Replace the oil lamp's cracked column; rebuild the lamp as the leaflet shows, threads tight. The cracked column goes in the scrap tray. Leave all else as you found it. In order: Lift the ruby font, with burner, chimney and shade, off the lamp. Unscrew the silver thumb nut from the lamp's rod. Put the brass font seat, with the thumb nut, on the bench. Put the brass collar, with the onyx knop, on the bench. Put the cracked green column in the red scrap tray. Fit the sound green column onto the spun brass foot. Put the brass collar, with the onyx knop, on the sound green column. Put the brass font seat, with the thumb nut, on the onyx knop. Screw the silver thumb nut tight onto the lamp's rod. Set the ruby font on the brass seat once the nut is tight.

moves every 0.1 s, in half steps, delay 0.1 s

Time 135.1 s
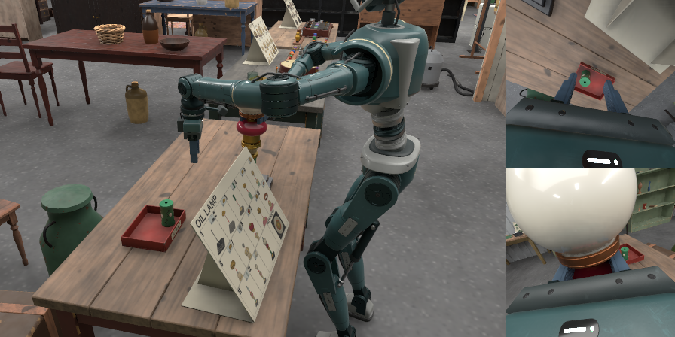C528 R503625580461500408408500539053e569592682 L462636530499600500504500400050e519571481

R500508500
R501510499
R503512500
R501508501
R501508501
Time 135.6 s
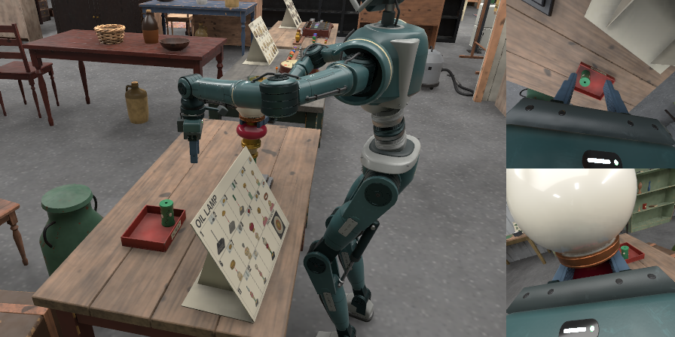C528 R503628579461500408408500539053e569594681 L462636530499600500504500400050e519571481

R501506501
hold
hold
R503506500503500500532
R503504500
R501504501501500501500
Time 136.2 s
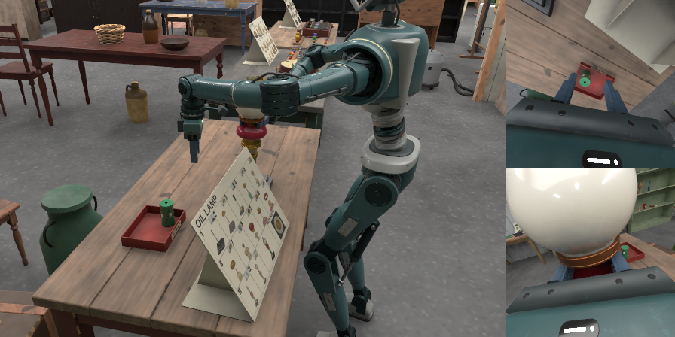C528 R503628579461500408408501539059e569594681 L462636530499600500504500400050e519571481

hold
hold
R501500501
R504498510
R509496522
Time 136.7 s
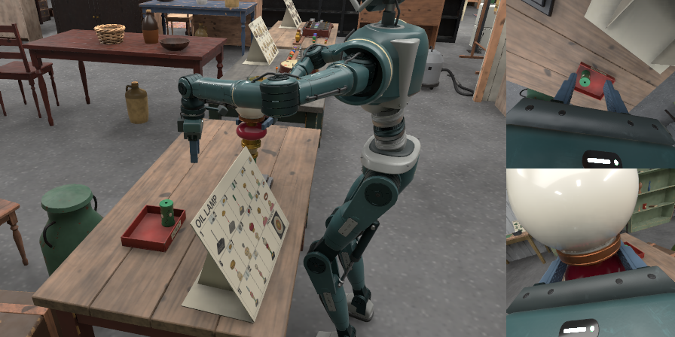C528 R503629580461500408408500539085e569595681 L462636530499600500504500400050e519571481

R516496538
R522496552
R528498566e530472543
R532500573
R531498572
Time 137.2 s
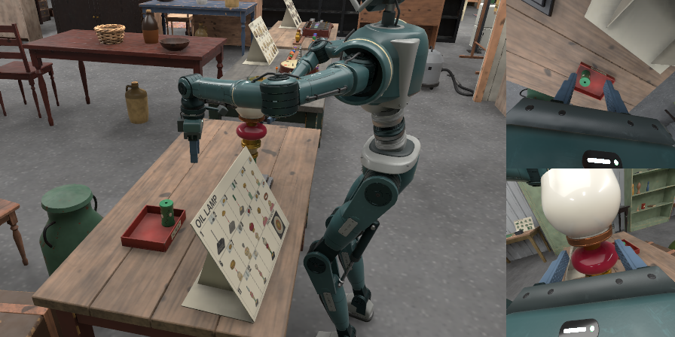C528 R509628593461500408408500539085e575591689 L462636530499600500504500400050e519571481

R529500567
R521500551
R515500531
R506500514
R501500504
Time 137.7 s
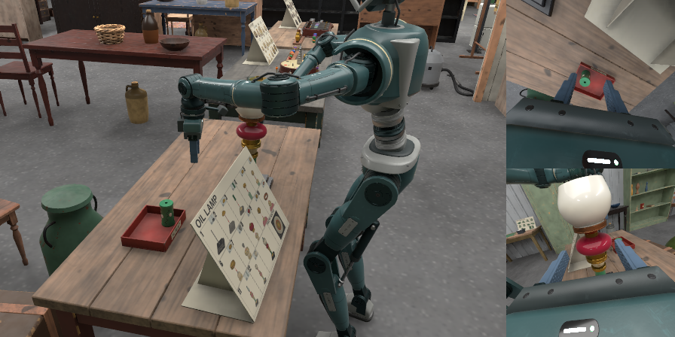C528 R514628607461500408408500539085e583586698 L462636530499600500504500400050e519571481

hold
hold
hold
hold
hold
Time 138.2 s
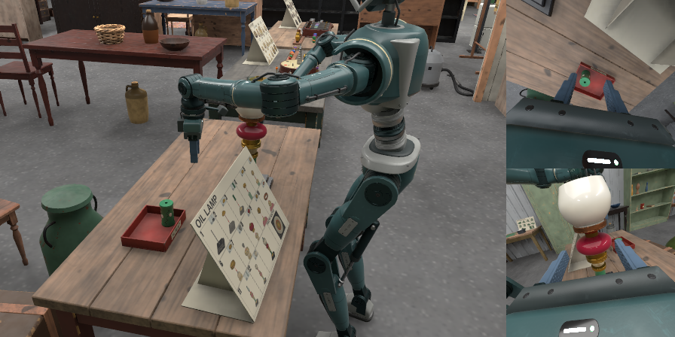C528 R514628607461500408408500539085e584586698 L462636530499600500504500400050e519571481

hold
hold
hold
hold
hold
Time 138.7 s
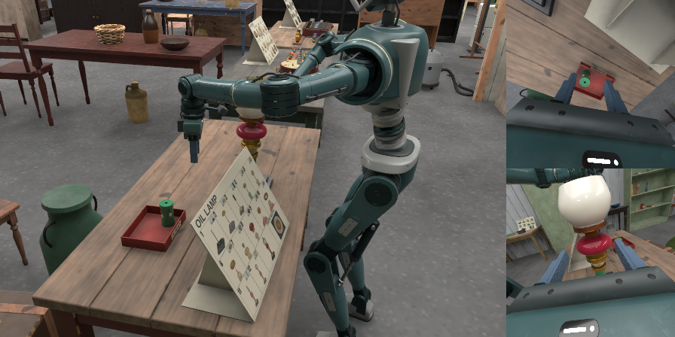C528 R514628607461500408408500539085e584586698 L462636530499600500504500400050e519571481

done
